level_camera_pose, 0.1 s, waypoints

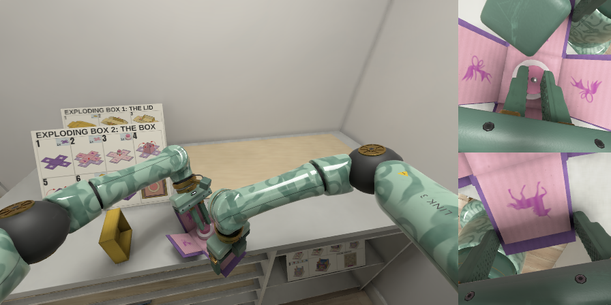R 1 519 247, 1 100 0, 70 -1 71, 86. L -77 477 323, 36 86 -35, -70 0 -71, 16. Base. Camera 530, 0 56 83, 100 0 0
R500630312501600500570499571086 L481619331536586465430500429016 B500500500

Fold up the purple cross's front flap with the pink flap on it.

R500630312500600500570500571082 L481621330535587465430500429016
